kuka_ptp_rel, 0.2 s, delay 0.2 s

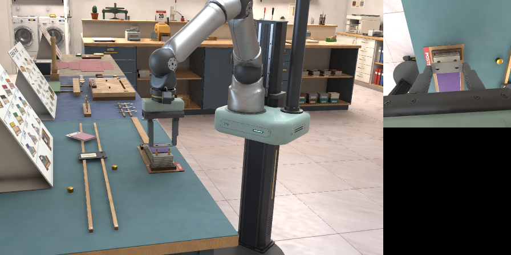R joints -22 44 -24 82 21 58 121, 639 76 84, 0 2 -100, 79 -62 -1, 56. Torso joints 529. Camera 1544 838 471, -78 -57 -28, -60 80 4

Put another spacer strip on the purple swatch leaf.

PTP_REL {A1 0.09, A2 0.43, A3 0.17, A4 0.29, A5 0.20, A6 -0.72, A7 -0.17}
GRIP(50.4)
